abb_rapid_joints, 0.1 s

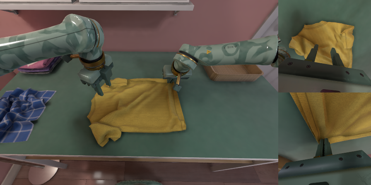R joints 111 33 -117 99 -127 67 -125, 591 -157 34, 38 3 -93, -2 100 3, 3. L joints 97 36 -81 112 126 -120 2, 472 135 117, 6 1 -100, 91 -42 5, 43. Torso joints 249. Base. Head 0 52. Camera 180 0 456, 62 0 -78, 0 -100 0
T_ROB_R: MoveAbsJ [110.5,33.0,-116.7,99.2,-126.8,67.2,-125.1], vmax, fine, tool0;
T_ROB_R: g_MoveTo 2.5;
T_ROB_L: MoveAbsJ [97.1,36.1,-81.2,112.3,126.3,-119.7,1.6], vmax, fine, tool0;
T_ROB_L: g_MoveTo 42.5;
Set_torso [248.8];
Set_base [0.0,0.0,0.0];
Set_head [-0.1,51.6];

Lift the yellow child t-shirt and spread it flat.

T_ROB_R: MoveAbsJ [110.5,33.0,-116.8,99.2,-126.8,67.2,-125.1], vmax, fine, tool0;
T_ROB_R: g_MoveTo 1.4;
T_ROB_L: MoveAbsJ [95.1,36.3,-79.4,111.5,124.5,-120.9,-6.7], vmax, fine, tool0;
Set_base [0.1,-0.1,0.0];
